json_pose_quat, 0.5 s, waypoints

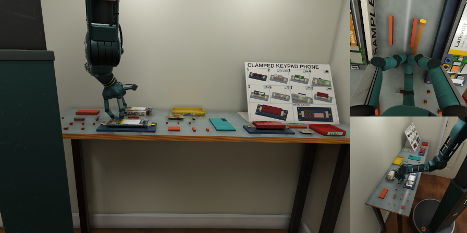R 275 337 16, 15 -10 -98, -88 -46 -9, 5, tips 0 -14 153, 5 3 151, -11 6 152. Base. Camera -163 -530 296, 64 72 -28, 75 -66 3
{"arm": {"position": [0.275, 0.337, 0.016], "rotation": [0.003, 0.850, -0.520, 0.088], "gripper": 0.005, "thumb": [0.000, -0.014, 0.153], "index": [0.005, 0.003, 0.151], "middle": [-0.011, 0.006, 0.152]}, "base": [0.000, 0.000, 0.000]}

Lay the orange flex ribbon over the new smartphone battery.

{"arm": {"position": [0.266, 0.343, 0.028], "rotation": [-0.002, 0.815, -0.577, 0.048], "gripper": 0.038, "thumb": [0.000, -0.020, 0.153], "index": [0.016, 0.010, 0.152], "middle": [-0.036, 0.021, 0.158]}}
